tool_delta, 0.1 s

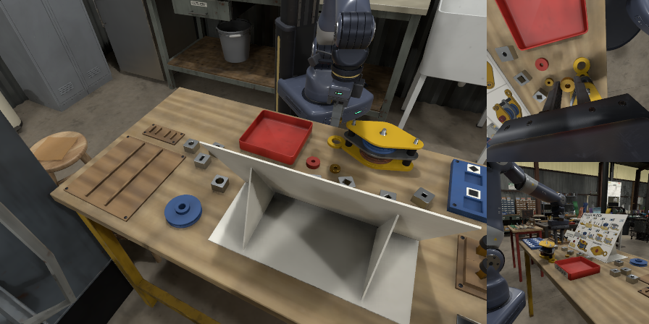R 216 489 640, 0 100 -1, 42 1 91, 26. Camera 607, -4 70 71, 100 6 0

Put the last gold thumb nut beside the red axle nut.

R510493516500501558474
